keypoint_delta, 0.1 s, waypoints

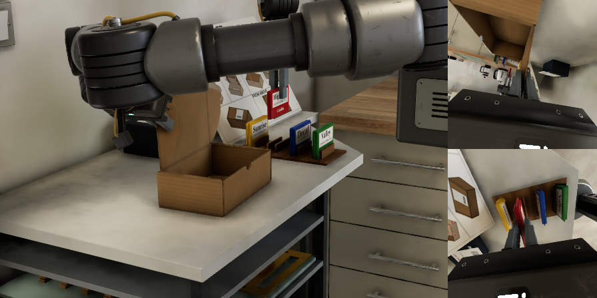R 117 354 1677, 0 100 0, 85 0 -52, 11. L -120 338 1347, 42 57 71, -88 4 48, 7. Camera 1403, -1 28 96, 100 3 0

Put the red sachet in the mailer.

R500499499505500498497500503 L499501500506501496494502503
